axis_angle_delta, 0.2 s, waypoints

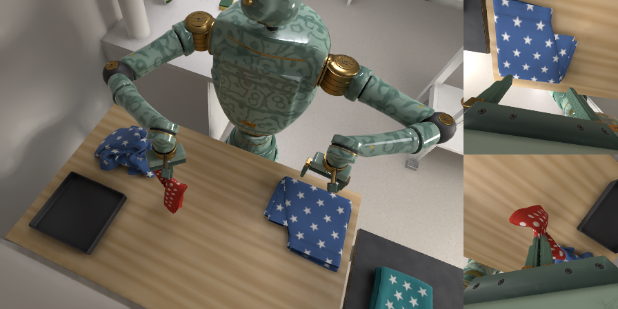R 499 -159 223, 14 0 -99, 69 -72 9, 3. L 320 311 226, -1 0 -100, -8 -100 0, 109. Base. Camera 827 155 1090, -48 -15 -86, -38 92 5

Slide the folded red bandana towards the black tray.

right position: 0.1 -0.1 0.0; rotation: -0.48 -0.68 0.56 0.5; gripper: 0.0
left position: 0.0 0.0 0.0
base: 0.0 0.0 0.0
